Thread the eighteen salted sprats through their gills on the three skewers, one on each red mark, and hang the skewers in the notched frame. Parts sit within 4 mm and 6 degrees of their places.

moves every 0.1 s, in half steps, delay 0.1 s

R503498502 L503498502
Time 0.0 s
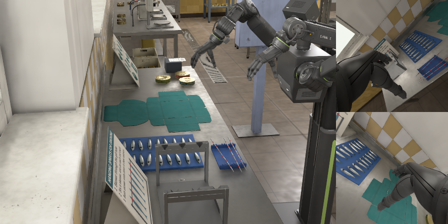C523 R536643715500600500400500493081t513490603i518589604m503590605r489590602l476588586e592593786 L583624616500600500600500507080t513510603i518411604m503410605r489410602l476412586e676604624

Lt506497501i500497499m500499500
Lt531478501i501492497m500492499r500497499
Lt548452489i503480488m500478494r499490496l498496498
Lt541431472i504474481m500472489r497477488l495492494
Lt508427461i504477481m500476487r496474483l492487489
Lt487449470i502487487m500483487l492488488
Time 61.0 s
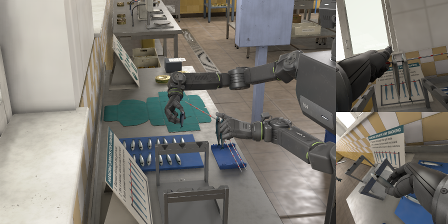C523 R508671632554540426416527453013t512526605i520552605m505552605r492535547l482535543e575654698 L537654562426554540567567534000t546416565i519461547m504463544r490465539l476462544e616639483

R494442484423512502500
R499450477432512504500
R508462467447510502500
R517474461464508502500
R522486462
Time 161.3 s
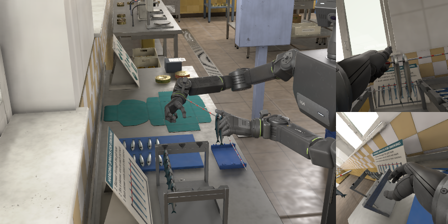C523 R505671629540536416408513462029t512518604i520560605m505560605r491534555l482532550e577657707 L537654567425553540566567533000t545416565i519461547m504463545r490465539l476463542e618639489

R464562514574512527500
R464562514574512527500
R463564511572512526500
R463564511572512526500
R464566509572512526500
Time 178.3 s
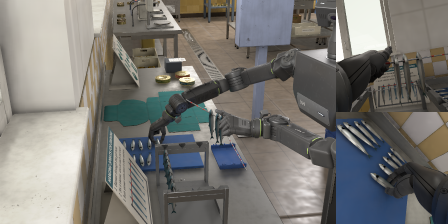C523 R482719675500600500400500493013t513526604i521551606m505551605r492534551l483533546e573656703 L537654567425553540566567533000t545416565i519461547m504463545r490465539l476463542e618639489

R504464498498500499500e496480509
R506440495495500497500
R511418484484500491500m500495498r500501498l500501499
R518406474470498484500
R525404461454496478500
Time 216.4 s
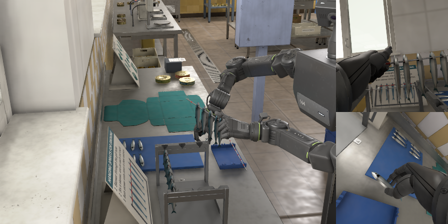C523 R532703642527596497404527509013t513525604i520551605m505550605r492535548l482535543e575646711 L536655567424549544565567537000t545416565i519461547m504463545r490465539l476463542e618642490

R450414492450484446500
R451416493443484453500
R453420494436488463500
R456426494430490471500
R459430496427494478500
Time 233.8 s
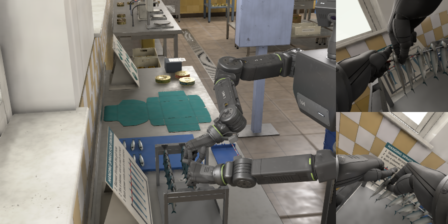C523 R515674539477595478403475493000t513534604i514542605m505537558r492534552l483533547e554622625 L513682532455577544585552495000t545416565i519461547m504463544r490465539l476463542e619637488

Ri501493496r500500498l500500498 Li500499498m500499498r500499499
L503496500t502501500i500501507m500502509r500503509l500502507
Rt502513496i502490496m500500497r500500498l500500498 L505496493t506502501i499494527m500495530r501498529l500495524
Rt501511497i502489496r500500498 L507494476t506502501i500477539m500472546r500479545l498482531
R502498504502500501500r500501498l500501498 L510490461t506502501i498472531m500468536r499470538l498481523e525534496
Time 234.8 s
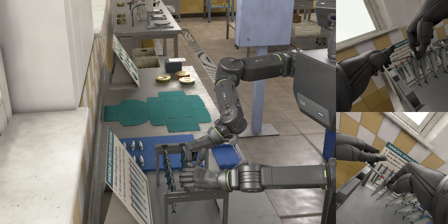C523 R515676539476595481404474492000t512537604i517543605m505538553r491535547l482535543e554623624 L517678516455578544585552495000t554420567i519433588m504430593r489435589l473443576e629644486

R503532495516500501500r500501499e514544473 L533484442e533510491
R502532497516500501500t501511496e514546476 L522490464
R503532500515500503500
R502526501512500504500r500501500
R502522501510500502500e513528485
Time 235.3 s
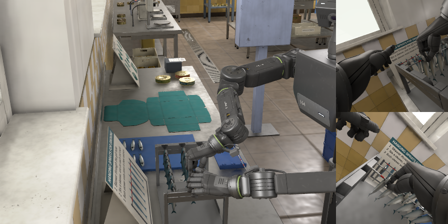C523 R515682538475596491404474490000t512537604i517542605m505538553r492536547l482535543e556629620 L521677508455578544585552495000t554420567i520432588m504429593r489434589l473443576e633645484

R502518501509500501500e512528489
R503514502507500500500e510528485
R502510504506500502500e509522491
R502506504e506520495
hold
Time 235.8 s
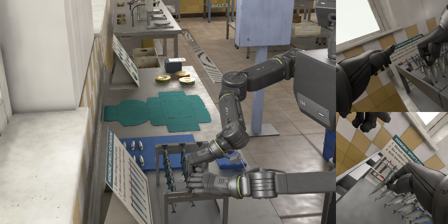C523 R515686538474597497404474488000t512537604i517542605m505538553r492536547l482535543e558634618 L521677508455578544585552495000t554420567i520432588m504429593r489434589l473443576e634645484

hold
hold
hold
Rt501505498i499493497
Rt500501500i500499500
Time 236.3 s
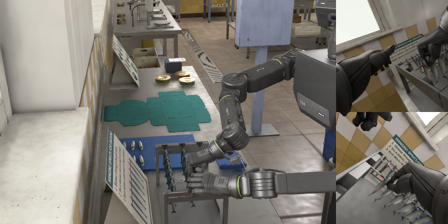C523 R515686538474596497404474488000t511537604i517542605m505538553r492536547l482535543e558635618 L521677508455578544585552495000t554420567i520432588m504429593r489434589l473443576e634645484

Rt500499500i500501500
Rt500499500i500501500
Rt500498500i500501500
R503498502t501498499i501504500
Rt501496500i500507499m500499504r500499503l500500502
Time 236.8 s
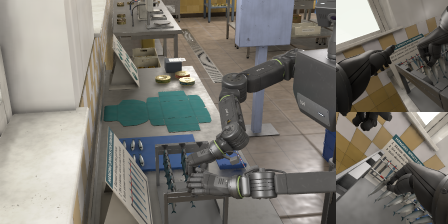C523 R515686538474596497404474488000t511534604i517544606m505538553r492536547l482535543e558635618 L521677508455578544585552495000t554420567i520432588m504429593r489434589l473443576e634645484

Rt501496500i498510499m500500505l500499502
Ri497506498m500500505r500498506l500498505
Ri498502500m500500505r500500503l500499503
Ri498498500m500500504r500500503
R502494501m500500503r500500502l501500501
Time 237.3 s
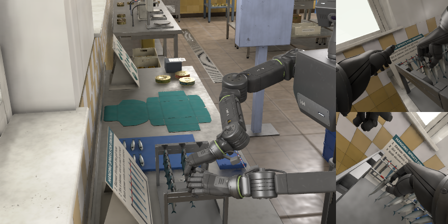C523 R515686538474596497404474488002t512530604i515551605m505537560r492535552l482533547e559635617 L521677508455578544585552495000t554420567i520432588m504429593r489434589l473443576e634645484

R504492498i499499500
R505492493498500499500m500500501l500500501
R505494486r500500501l500500501
R504496483l500500502
R505498482
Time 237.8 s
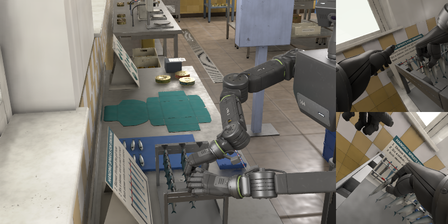C523 R516685536474597497404474488001t512530604i513550605m505537562r492534555l482533549e559635616 L521677508455578544585552495000t554420567i520432588m504429593r489434589l473443576e634645484

R504498483r500499501
R504498488500500500500
R504498491
hold
hold
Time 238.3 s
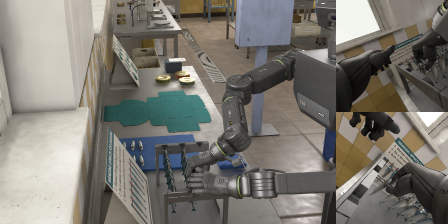C523 R516685533474597497404474488001t512530604i513550605m505537562r492534556l482533550e562636612 L521677508455578544585552495000t554420567i520432588m504429593r489434589l473443576e634645484

hold
R501498506
hold
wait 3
R502498504t500493500i499506500 L508490503
Rt500489500i499510500 L515480503
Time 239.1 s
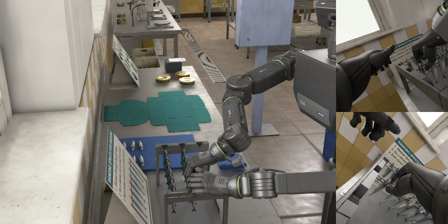C523 R516685533474597497404474488001t512530604i513550605m505537562r492534556l482533550e562636612 L521677508455578544585552495000t554420567i520432588m504429593r489434589l473443576e634645484

L528460502
L539442503
L549428503
R504494505 L557420503
R504486508 L557418503
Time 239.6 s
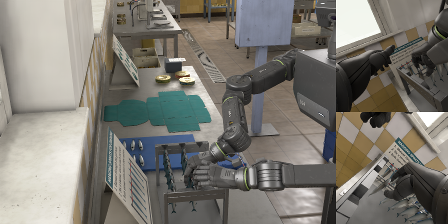C523 R516685533474597497404474488017t512519604i513560605m505537562r492534556l482533550e562636612 L526669508455578544585552495000t554420567i520432588m504429593r489434589l473443576e639639481

R506474512 L554422503
R513456516 L544438504
R517438524500498500500e479462527 L532456503
R518430547500496503500e466434552 L519474504
R515428576499492504500e456408577 Le503496500
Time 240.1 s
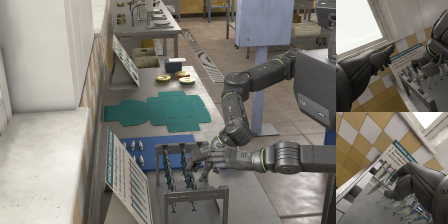C523 R518679535474597497404474488017t512519604i513560605m505537562r492534556l482533550e559633615 L536656508455578544585552495000t554420567i520432588m504429593r489434589l473443576e649631479

R513438611498490506500e454386604
R510446639498488506500e463368626
R509454655499486504500e479366634
R509456662501486506500e490388647
R509458665501486506500e500418654
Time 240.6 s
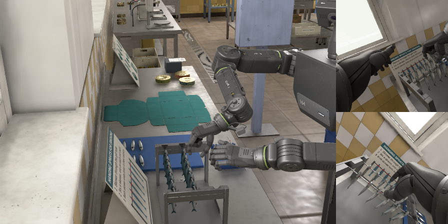C523 R519667554469595493407468481017t512519604i513560605m505537562r492534556l482533550e551611636 L536654508455578544585552495000t554420567i520432588m504429593r489434589l473443576e650630478

R509458662501486506500e509444662
R508460657499488504500e518462666
R507462647499488504500e529478662
R509468621499490504500e531488634
R507476588500492503500
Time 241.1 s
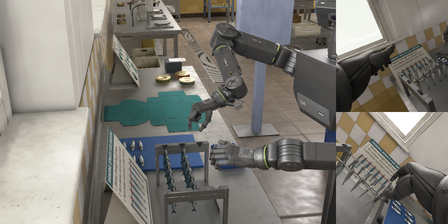C523 R520659585465593489411464473017t512519604i513560605m505537562r492534556l482533550e553598668 L536654508455578544585552495000t554420567i520432588m504429593r489434589l473443576e650630478

R505486552
hold
hold
R502500504500500500500 L502498501
hold
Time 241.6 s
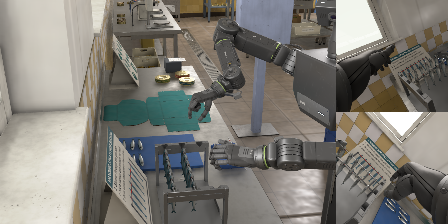C523 R521656596465593488412463469017t512519604i513560605m505537562r492534556l482533550e557598681 L537654508455578544585552495000t554420567i520432588m504429593r489434589l473443576e650630478

hold
R502498504
Rt501497501i500505501m500499504
Rt500488502i501513502m499503519
Rt500478500i504522500m498522536
Rt500476498i506520499m497545536
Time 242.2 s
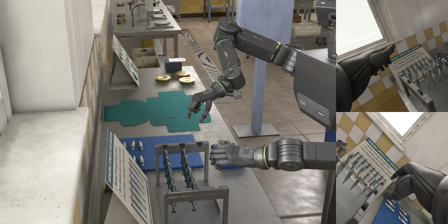C523 R521656597465593488412463469030t512511606i513570607m505537576r492534556l482533550e557598681 L537654508455578544585552495000t554420567i520432588m504429593r489434589l473443576e650630478

Rt501482497i505515497m501544521
Ri504508498m502531506
Rm502514500
Rt500499500
hold
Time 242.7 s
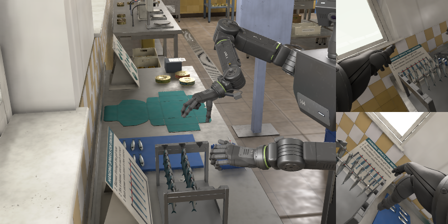C523 R521656597465593488412463469081t513489603i520590604m505588605r492534556l482533550e557598681 L537654508455578544585552495000t554420567i520432588m504429593r489434589l473443576e650630478

B500499501
B498491510
B494478526
B491464542
B489453554
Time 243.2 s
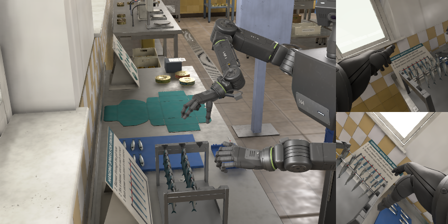C523 R521656594465593486414463465081t513489603i520590604m505589605r492534556l482533550e554598682 L542655507453577542585552500000t554420567i520432588m504429593r489434589l473443576e654630483

B487446561
B487443564
B488446562
B489453555
B491463543
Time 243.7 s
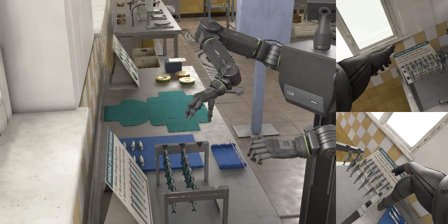C523 R524656596470593478424462446081t513489603i520590604m505589605r492534556l482533550e537598686 L564654515444578529583552519000t554420567i520432588m504429593r489434589l473443576e679630514

B494476527
B498491511
hold
hold
hold
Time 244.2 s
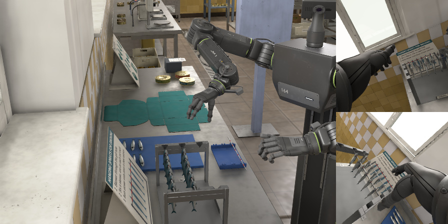C523 R525656595471593476428463441081t513489603i520590604m505589605r492534556l482533550e530598686 L570654517443578526582552525000t554420567i520432588m504429593r489434589l473443576e686630528

hold
hold
hold
hold
hold
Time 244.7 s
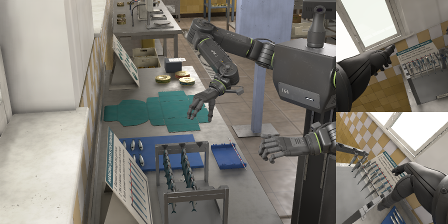C523 R525656595471593476428462441081t513489603i520590604m505589605r492534556l482533550e530598686 L570654517442578526582552525000t554420567i520432588m504429593r489434589l473443576e687630528

hold
hold
hold
hold
hold
